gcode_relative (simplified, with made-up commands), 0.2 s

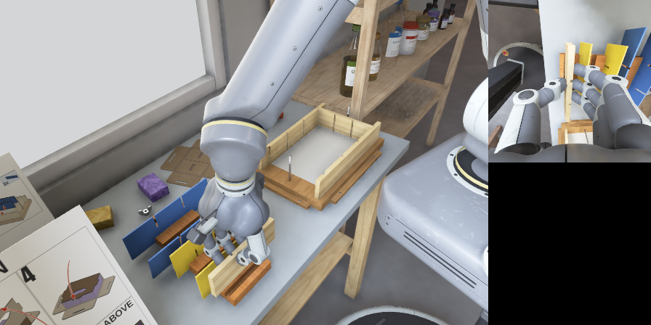R 276 375 122, 9 3 -100, 96 27 10, 6, tips 0 -16 175, 30 13 178, 0 13 178, -30 13 178. Camera -114 569 675, 67 -39 -62, -55 -84 -6

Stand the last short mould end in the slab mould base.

G91 G1 X-0.2 Y-0.2 Z23.1 A0.0 B0.0 C0.0 S0.0
